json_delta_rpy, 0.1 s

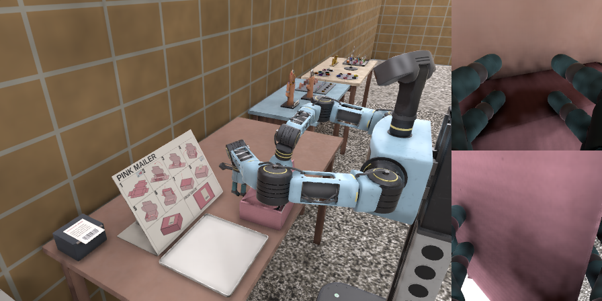R 420 58 112, 16 0 -99, -99 -3 -16, 97, tips 19 -58 131, 19 55 132, -19 55 132, -19 -59 131. L 542 64 64, 1 -34 -94, 2 -94 34, 40, tips 19 28 131, 19 -28 131, -19 -28 131, -19 28 131. Base. Camera 90 1034 789, 43 -78 -46, -88 -48 -2

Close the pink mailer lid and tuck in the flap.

{"right": {"position": {"x": -0.9, "y": -0.5, "z": -3.0}, "rotation": {"roll": -0.1, "pitch": 2.9, "yaw": 0.1}, "grip": 0.75}, "left": {"position": {"x": -0.3, "y": -0.1, "z": 0.3}}}
